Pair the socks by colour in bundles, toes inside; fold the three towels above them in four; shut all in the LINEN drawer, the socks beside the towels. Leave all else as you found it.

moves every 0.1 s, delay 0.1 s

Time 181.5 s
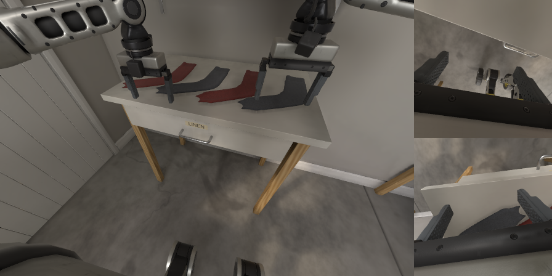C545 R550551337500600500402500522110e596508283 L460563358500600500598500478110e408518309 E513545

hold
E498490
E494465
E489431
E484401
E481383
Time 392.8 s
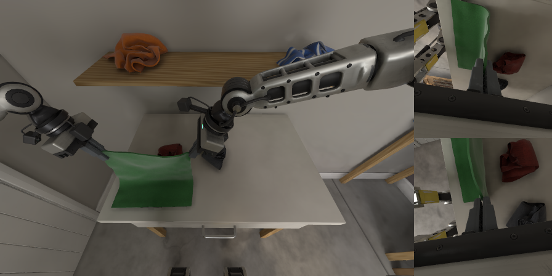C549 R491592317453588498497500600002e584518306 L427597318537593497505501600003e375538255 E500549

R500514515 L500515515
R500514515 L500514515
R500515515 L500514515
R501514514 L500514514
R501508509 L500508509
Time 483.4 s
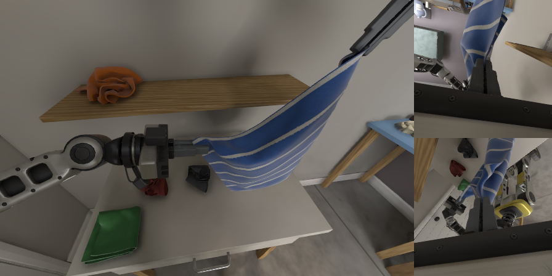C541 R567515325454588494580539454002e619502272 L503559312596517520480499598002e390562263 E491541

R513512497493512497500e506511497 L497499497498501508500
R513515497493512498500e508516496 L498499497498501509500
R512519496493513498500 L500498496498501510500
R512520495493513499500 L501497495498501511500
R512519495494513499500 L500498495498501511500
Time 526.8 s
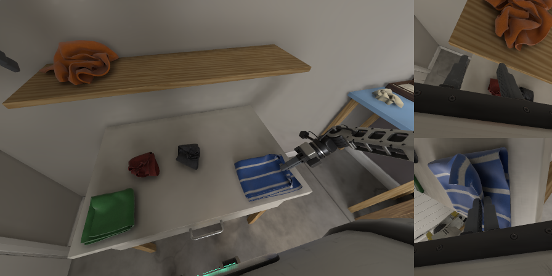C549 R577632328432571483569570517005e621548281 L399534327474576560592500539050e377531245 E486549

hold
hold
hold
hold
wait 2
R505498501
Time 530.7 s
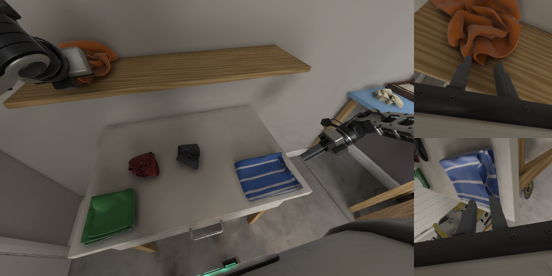C549 R593618331431571483569571516021e624542279 L417548352466554577591500540039e386542263 E486549

L493501500508509503500e487503476
L491501500509510503500e486501473
L492501500509510503500
L492501501509510503500
L493501501509509502500
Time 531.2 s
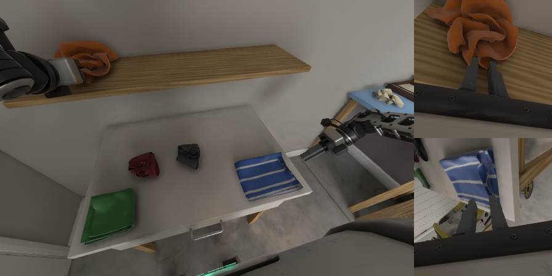C549 R593618331431571483569571516021e624542279 L413549352476542588596500527017e380542252 E486549

L495502504505506501500
L497503507
L498504510
L499504510
L499503510
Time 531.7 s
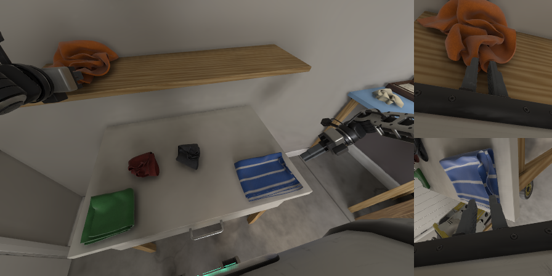C549 R593618331431571483569571516021e623542279 L411550355483534592598500518017e379544247 E486549

L498503510
L498503510
L498504509
L499502505
hold
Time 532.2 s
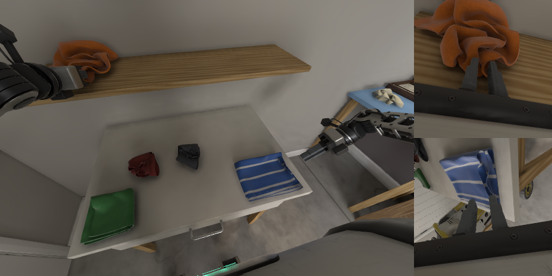C549 R593618331431571483569571516021e624542279 L410552361483534592598500518017e380545250 E486549

L500500500
hold
L500500500501500500492
L500500500501500500492
L500500500500500500495
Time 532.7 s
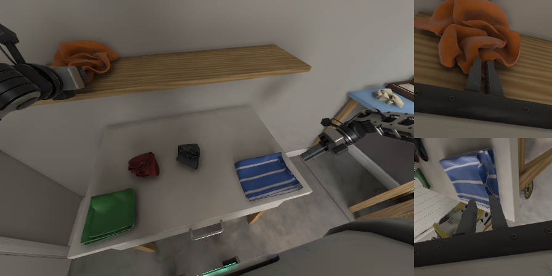C549 R593618331431571483569571516021e624542279 L410552361483534593598500518008e380546250 E486549

hold
hold
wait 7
L500493500499501500500
L501485499499502500500
L501482499499502500500
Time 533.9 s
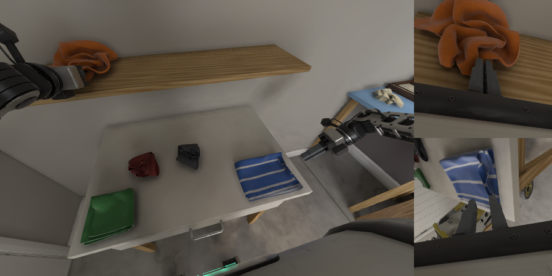C549 R593618331431571483569571516021e624542279 L410551361484534593598500517003e380545251 E486549

L502483499499503500500
L502483499499503500500
L501483499498503500500
L501483499498503500500
L502482499499503500500e499488501
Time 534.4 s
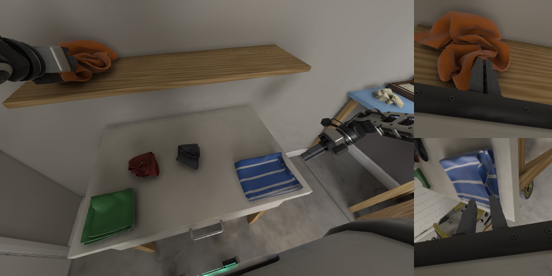C549 R593618331431571483569571516021e624542279 L411541361489537592599500512003e380541251 E486549

L504479497499503500500
L507476496498504500500
L509474496497505500500
L509474496497505500500
L509474495498504500500
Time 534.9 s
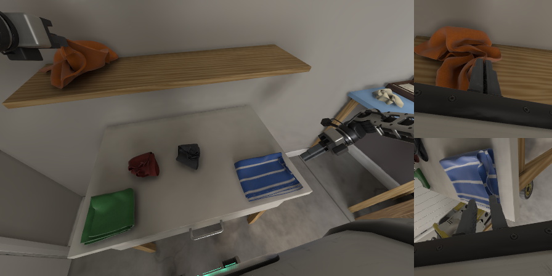C549 R593618331431571483569571516021e624542279 L413529359495540592600501505003e380534253 E486549

L509474495498504500500
L509474496498505500500
L509474496498505500500
L509474495498504500500
L509473495498504500500
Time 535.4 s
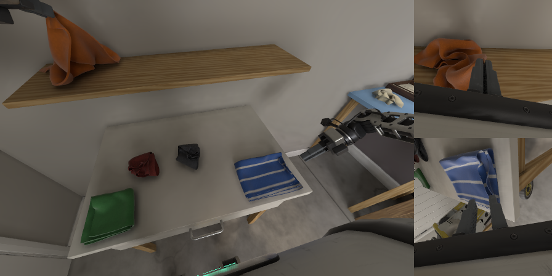C549 R593618331431571483569571516021e624542279 L418515356503544590600501497003e381528256 E486549

L509474496498505500500
L510475495498505500500e505485506
L515481492497507500500e504486504
L520488488497508500500
L521491487497509501500
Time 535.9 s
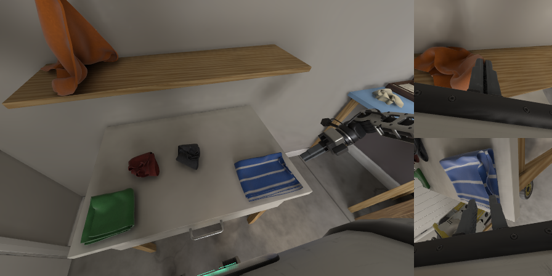C549 R593618331431571483569571516021e623542279 L425501353512548587599501486003e384520260 E486549

L522491487497509501500
L522491488497509501500
L522491487497509501500
L522491487497510501500
L520492488497509500500
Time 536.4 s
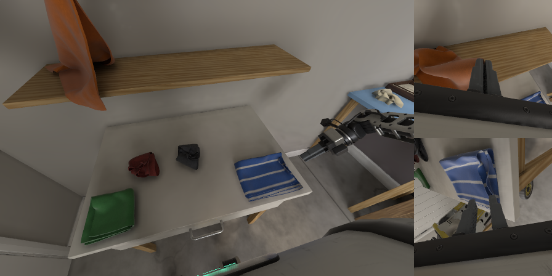C549 R593618331431571483569571516021e623542279 L437496346525553581595501470003e386516263 E486549

L512495492498505500500
L504499497499502500500
hold
hold
hold
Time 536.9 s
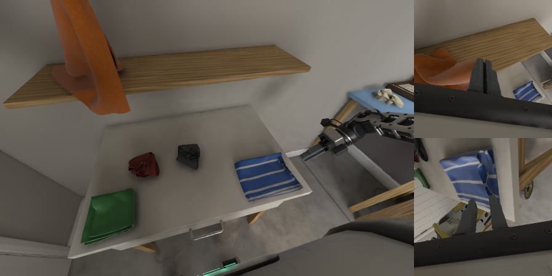C549 R593618331431571483569571516021e623542279 L442494342531556577592500462003e388514264 E486549

L509496495499504501500
L518493489497508501500
L519497485496508502500
L516504484495508504500
L514508484494509505500
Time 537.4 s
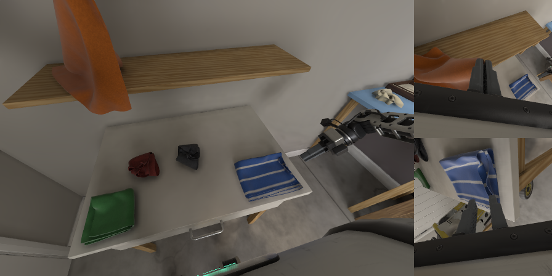C549 R593618331431571483569571516021e623542279 L448493338537559572589500454003e390512266 E486549

L513508484493509505500
L514507484493508504500
L514507484494508504500
L514507484494508505500
L513508484494508505500e505494503
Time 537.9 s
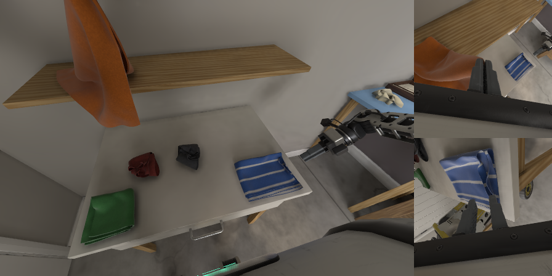C549 R593618331431571483569571516021e623542279 L456497329542570558580502440003e392511268 E486549

L513508484494509504500e505494503
L513507484494509504500
L513507484494508505500
L513508485494508505500
L510513488495507505500
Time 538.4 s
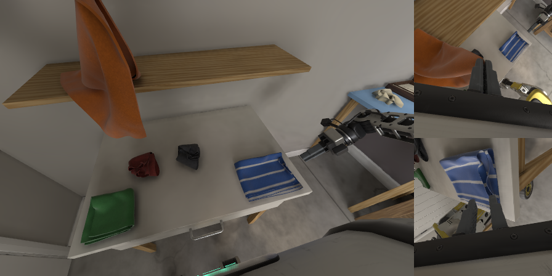C549 R593618331431571483569571516021e624542279 L463501320543580543570501428003e395508271 E486549

L507518491495507505500
L505520493496506505500
L505520494496506505500
L505521493496506505500
L505520493497506506500
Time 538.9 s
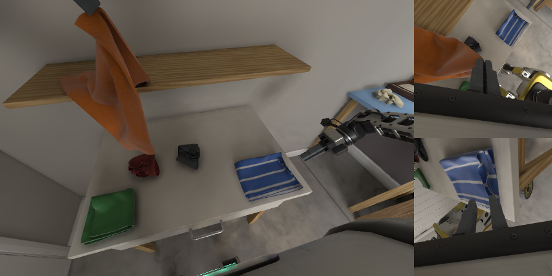C549 R593618331431571483569571516021e624542279 L467510315539587530560501420003e397510274 E486549

L505520493497506506500
L505520493496506505500
L505520493496506505500
L505520493496505506500
L505519493497505506500e503501503
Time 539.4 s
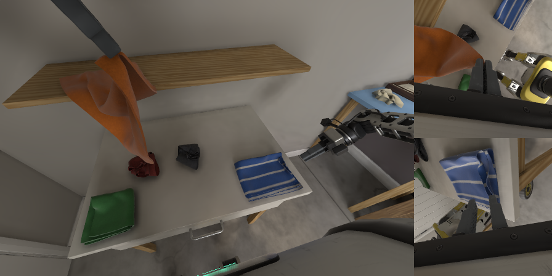C549 R593618331431571483569571516021e624542279 L470522311532592520550501414003e399513276 E486549

L505519493497506505500e501497500
L505519493496506505500e500496499
L504518493497506505500e502498501
L503511496498504503500
hold
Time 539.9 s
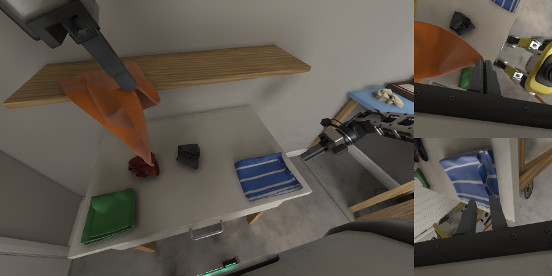C549 R593618331431571483569571516021e624542279 L473533308524596511541500409003e400512277 E486549

hold
hold
hold
hold
hold
